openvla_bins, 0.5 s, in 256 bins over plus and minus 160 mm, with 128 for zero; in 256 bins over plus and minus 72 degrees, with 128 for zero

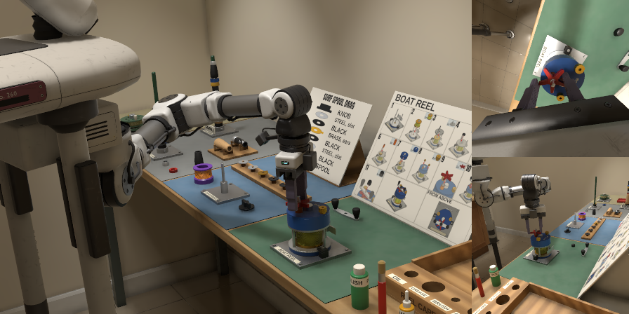R 135 96 1633, 8 95 31, 43 -31 85, 47. Camera 744, -8 -95 -31

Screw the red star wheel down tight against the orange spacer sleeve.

128 127 128 128 129 128 159
